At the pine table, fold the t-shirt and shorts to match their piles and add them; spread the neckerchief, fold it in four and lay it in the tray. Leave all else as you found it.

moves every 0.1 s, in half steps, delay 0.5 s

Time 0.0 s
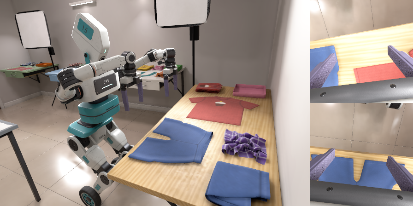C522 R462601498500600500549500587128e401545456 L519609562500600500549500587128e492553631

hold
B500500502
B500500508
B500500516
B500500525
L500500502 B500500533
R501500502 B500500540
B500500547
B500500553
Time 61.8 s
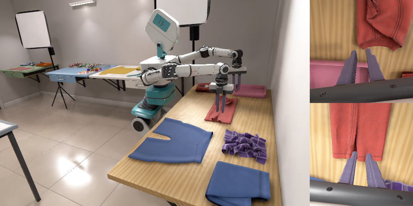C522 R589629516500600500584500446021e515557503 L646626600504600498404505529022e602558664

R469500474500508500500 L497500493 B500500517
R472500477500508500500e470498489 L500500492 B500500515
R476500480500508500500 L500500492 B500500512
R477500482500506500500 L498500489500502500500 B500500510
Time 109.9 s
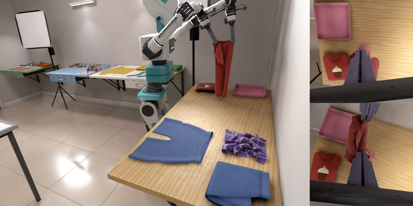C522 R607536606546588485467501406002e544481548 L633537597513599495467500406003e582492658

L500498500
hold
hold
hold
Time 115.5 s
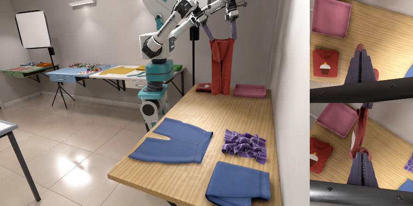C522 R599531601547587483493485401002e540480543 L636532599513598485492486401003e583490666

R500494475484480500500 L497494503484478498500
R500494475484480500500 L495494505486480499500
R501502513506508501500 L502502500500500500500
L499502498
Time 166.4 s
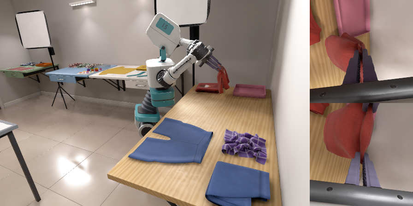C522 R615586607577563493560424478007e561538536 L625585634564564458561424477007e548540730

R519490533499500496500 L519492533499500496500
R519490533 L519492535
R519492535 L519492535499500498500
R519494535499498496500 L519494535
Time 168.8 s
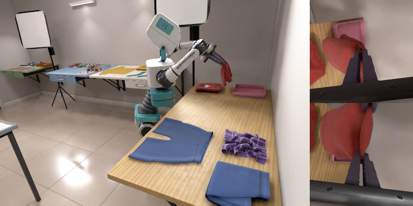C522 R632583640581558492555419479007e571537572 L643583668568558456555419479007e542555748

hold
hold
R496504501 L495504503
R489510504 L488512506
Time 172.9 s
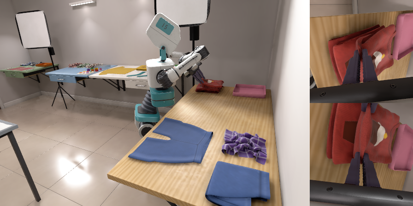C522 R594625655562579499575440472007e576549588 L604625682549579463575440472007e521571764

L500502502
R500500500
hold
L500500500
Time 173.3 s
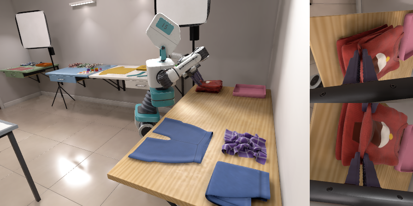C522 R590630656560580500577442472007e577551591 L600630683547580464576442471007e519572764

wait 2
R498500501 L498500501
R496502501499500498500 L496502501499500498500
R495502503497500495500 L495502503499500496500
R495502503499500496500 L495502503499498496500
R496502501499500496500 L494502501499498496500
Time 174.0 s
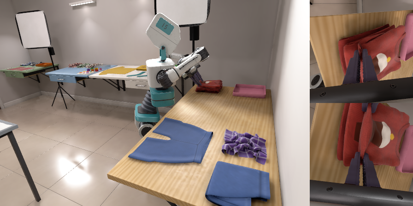C522 R590630656560580500577443472007e577552591 L600630684547580464577442471007e519573765

R494502501499500496500 L496502501499500496500
L498500501
hold
hold
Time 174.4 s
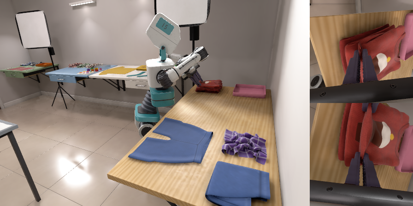C522 R589631657562578499575440472007e576551593 L599631684549579463575440472007e517574765

hold
hold
hold
hold
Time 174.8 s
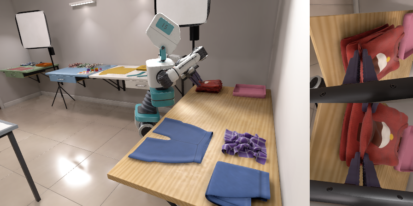C522 R588631657564577499574438473007e575551595 L599631684551578463574438472007e515576766

R500500500500500500519 L500500500500500500519
hold
hold
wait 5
R496496501 L495496503
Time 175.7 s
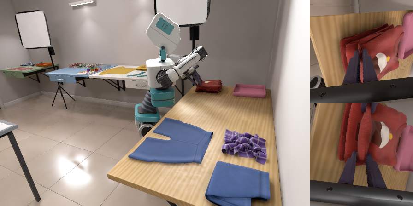C522 R588630657564577499574438472026e575551595 L599631684551578463574438472023e515576766

R489490504 L489492504
R484484507500500502500 L485486505500500502500
R484482507501500504500 L484480507501500504500
R487478505503500505500 L486478507503500507500
R491476504503500507500 L489476504503500507500
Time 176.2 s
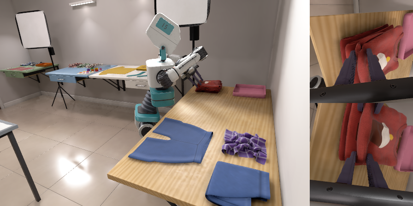C522 R588631657564577499574438472026e575551595 L598631684551578463574438472026e515576766

R493476504504500511500 L493476503504500511500
R495476503505500513500 L495476503505500515500
R498476500507502516500 L498474501507500516500
R500474500507500516500 L498474500507500516500
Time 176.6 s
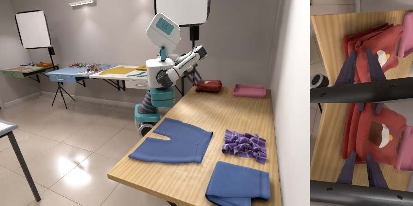C522 R585626658562579500576441472026e574549595 L595626686549579463576441472026e512576766

R502474499505500515500 L502476499505500513500
R505476497503500513500 L507476497504500511500e524464483
R509478496504500511500 L509478498504500511500
R513480495504500509500 L513480495504500509500
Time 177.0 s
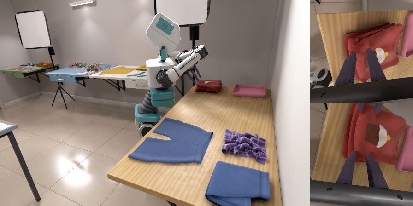C522 R583621659553584502581450469026e576549589 L594621686540585467581450470026e516571765

R516482493504500507500 L518482494504500509500
R516484491503500507500 L518484494503500507500
R516488491501500504500 L518486494501500504500
R516490493501500502500 L515490495501500504500
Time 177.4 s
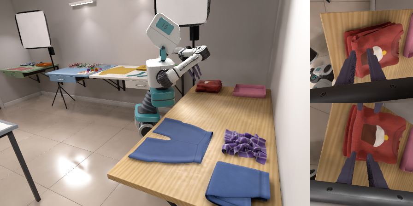C522 R584615658544589505586459468026e578549583 L595615686532590470585459468026e522563761

R513492495501500502500 L513492497
R509494498 L509494498
L504498499500500500500
hold
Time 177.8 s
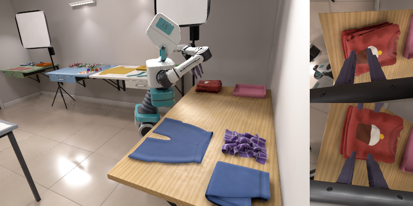C522 R588612657540591507588465467026e579550578 L598612684527592471588464467026e528558757

R500500498
hold
R500500498 L502500500
R502498490500500502500 L508500494501500502500
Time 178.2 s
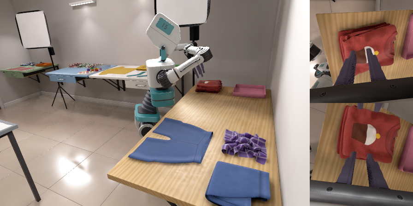C522 R590611656539592508588466467026e579550577 L600611684525593472588466467026e531557756

R503498478501500504504 L512500482504500507503
R504496464503500507500 L518502473506500510500
R506494456503500507507e502502449 L524504469507498512505
R506494454502500509500e500502449 L526506469507498512500
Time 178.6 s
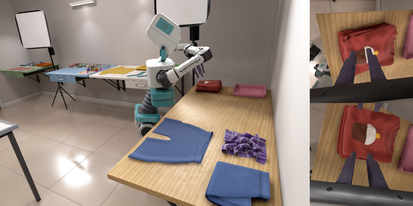C522 R590611656539592508588466467026e579550577 L601611684525593472588466467026e531557756

R507494452500500508500 L523506470508500510506
R507494452500502510503 L520508474508500510500
R507494452500502510505 L518508475508498510500
R507494452500500510500 L515508479508498508500
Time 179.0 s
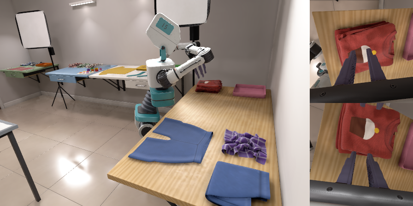C522 R591609649535593509589470467033e580551568 L605611679519595476590474466026e539552748

R507494452502500511503 L513508480506500508503
R509494453502502511500 L508510483506500508500
R509494453500502510503 L506514485507500506500
R509494453499500512500 L503516486507500506500
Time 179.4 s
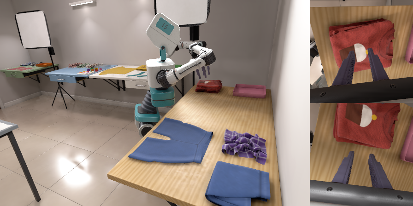C522 R593608638528595510591477466038e580553557 L609613673511598482593484466032e549549738

R509494453499500512503 L503516488507500506500
R509494453499500512500 L503520488505500505500
R508494455499500514500 L502524490505500505500
R508496459499500514500 L502522492505498505500
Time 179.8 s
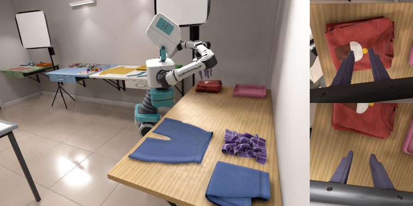C522 R594607629521597511592483465044e579556549 L611615669505599487593490465035e554548732

R506496464498500510503 L499520494505498503500
R504496472498500508500 L499514496503500503500
R504498482499502506500 L499510498
R502500490
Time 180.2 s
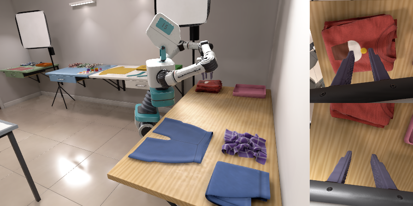C522 R596605617510599511594494465047e576560539 L612619666500600492594497465035e559549725

hold
hold
hold
L500502500
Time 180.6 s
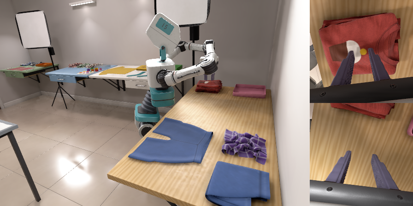C522 R597605611504599510594500465050e575561535 L612623665498600495594500465035e561550723

L500506500
L500510500
L500512500
L500512500
L500512500
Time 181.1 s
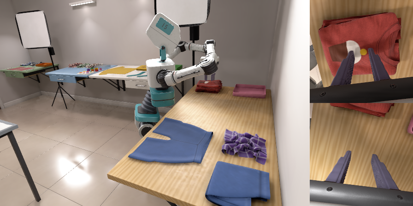C522 R597605610504599510594500465050e575561535 L612623665498600495594500465035e561550723

L500512500
L500512500
L500510500
L500510500
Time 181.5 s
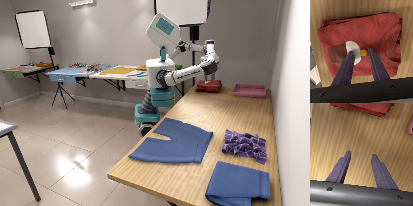C522 R597605610504599510594500465050e575561535 L612625665498600495594500465035e561551723

L500510500
L500512500
L500512500
L500512500
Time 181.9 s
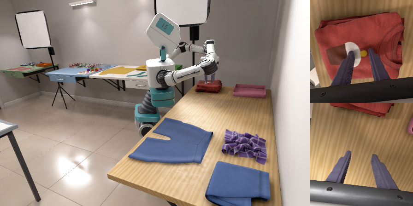C522 R597605610504599510594500465050e575561535 L612628665498600495594500465035e562552723

L500512500
L500512502
L500510502
L500500500
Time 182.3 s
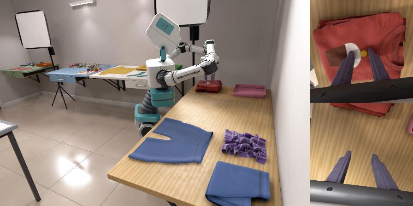C522 R597605610504599510594500465050e575561535 L612630665498600495594500465035e562553723

hold
hold
hold
hold
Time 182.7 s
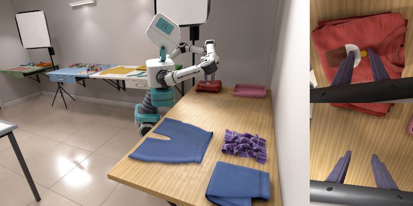C522 R597605610504599510594500465050e575561535 L612631665498600495594500465034e563553724

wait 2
L500494500
L500484500
L500474500
L500466500
L500462500502500500500
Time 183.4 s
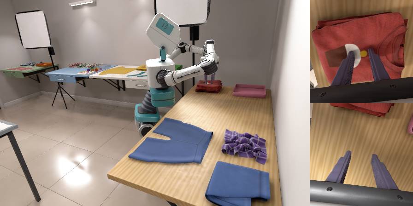C522 R597605610504599510594500465050e575561535 L612631665498600495594500465035e562553723

L500464500
L500464502
L497462503
L493464504
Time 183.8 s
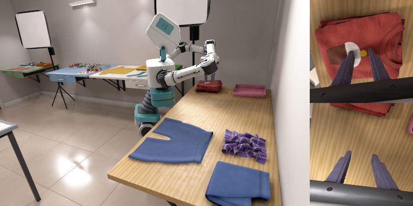C522 R597605610504599510594500465050e575561535 L612625665498600495594500465035e562551723

L492466506
L492470506
L492474506
L495480505
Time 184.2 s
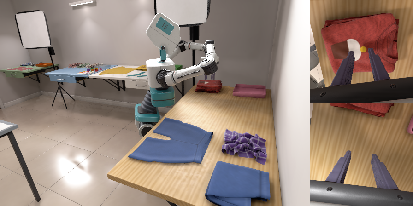C522 R597605610504599510594500465050e575561535 L611617666498600496594500465035e560548722

L497486503
L498494501
hold
hold
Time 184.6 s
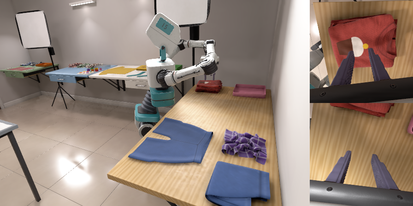C522 R597605610504599510594500465050e575561535 L610610667498600496594500465035e558546723

B500500499
B497500492
B493500480
B488500465
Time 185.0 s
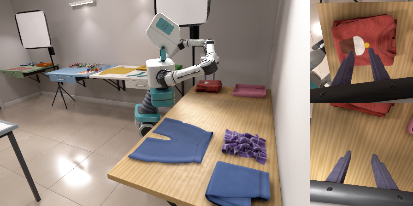C522 R597605610504599510594500465050e575561535 L609608667498600496594500465035e557545723

R499500498 B484501452
L500500498500502500500 B480501442
B478501435
B477502430
B476502429
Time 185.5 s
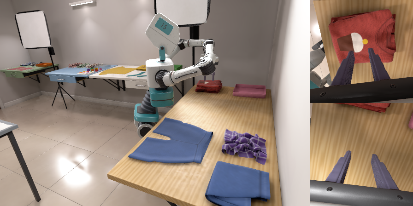C522 R593605604504599509591500459050e567561530 L608609660498600496592500460035e560545719

R500500500 L500500500 B477501432
B479501437
B482501445
B485501455
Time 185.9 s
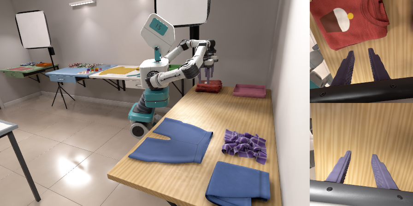C522 R577605585506599509582500442050e536561518 L603609637497600496581501442035e567545704

L501500502 B489501468
B494500483
R501500502 L501500502 B499500494
L501500502 B501500495
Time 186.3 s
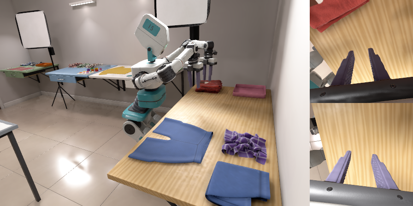C522 R557605569508599507569500427050e504561511 L592609615496600497568501427035e571545688

R502500500 B500500490
B500500483
B500500476
L500502498 B500500469
